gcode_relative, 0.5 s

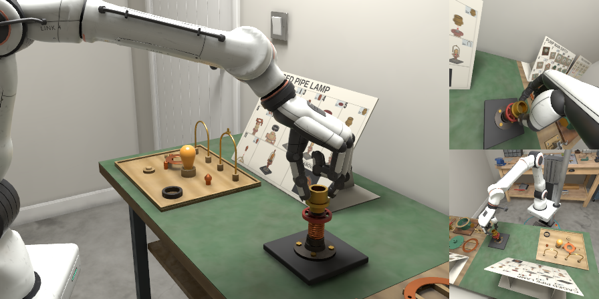R 700 -2 153, 0 0 -100, 98 -18 0, 15, tips 12 42 177, 29 92 178, 9 63 98, -14 59 89, -30 58 80. Camera 477 -853 554, 5 94 -35, 100 -6 -1

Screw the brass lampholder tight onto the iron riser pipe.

G91 G1 X0.0 Y0.1 Z0.0 A0.0 B0.0 C0.0 S22.6
M100 (thumb) -1.0 -18.0 3.4
M100 (index) -5.1 17.2 3.4
